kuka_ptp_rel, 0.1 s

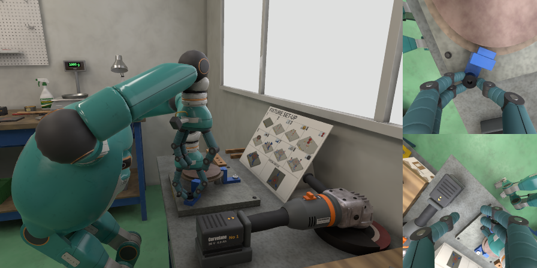R joints 131 105 -70 112 -64 110 76, 405 -368 220, 0 0 -100, -82 57 0, 37, tips 0 -28 145, 12 27 146, -12 27 146. L joints 140 5 -84 67 -71 84 79, 390 -228 61, -1 0 -100, 98 -19 -1, 17, tips 0 19 145, 12 -16 146, -12 -13 146. Torso joints 340. Base. Camera 380 -960 455, 7 96 -26, 100 -7 -1

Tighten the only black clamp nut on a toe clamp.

R: PTP_REL {A1 0.01, A2 -0.06, A3 0.01, A4 0.00, A5 0.00, A6 0.01, A7 0.06}
R: GRIP(37.3)
L: PTP_REL {A1 -0.40, A2 -0.29, A3 0.56, A4 -0.49, A5 -0.40, A6 0.59, A7 -7.07}
L: GRIP(0.8)
L: SET_thumb({thumb_x 0.0, thumb_y -3.0, thumb_z -2.0})
L: SET_index({index_x 0.0, index_y 2.7, index_z -0.9})
L: SET_middle({middle_x 0.0, middle_y 0.9, middle_z -0.2})
